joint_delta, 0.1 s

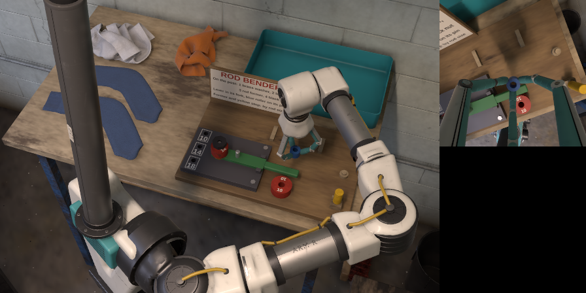R joints 107 30 -96 97 -89 80 1, 568 -9 109, 19 9 -98, -40 -90 -16, 22, tips 0 -16 199, 16 10 199, -15 9 199. Torso joints 273. Camera -170 -567 1330, 39 46 -80, 75 -66 -1

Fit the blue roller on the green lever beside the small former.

R519441512526518518584485t500516495i481487492m520489492
